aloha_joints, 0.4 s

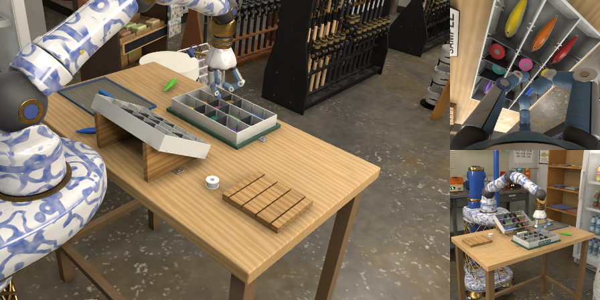R joints -6 56 0 57 0 67 7, 669 65 78, 0 1 -100, 100 -1 0, 9, tips 0 0 147, 16 10 108, -16 9 109. Torso joints 502. Base. Camera -218 -768 647, 63 56 -53, 69 -72 6
[-0.099, 0.974, 0.008, 0.998, -0.001, 1.165, 0.115, 0.07, 0.000, 0.000, 0.147, 0.016, 0.010, 0.108, -0.016, 0.009, 0.109, 0.502, 0.000, 0.000, 0.000]

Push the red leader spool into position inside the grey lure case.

[-0.083, 0.949, 0.002, 1.044, 0.055, 1.171, 0.226, 0.07, 0.000, 0.000, 0.147, 0.017, 0.010, 0.108, -0.017, 0.009, 0.109, 0.502, 0.000, 0.000, 0.000]
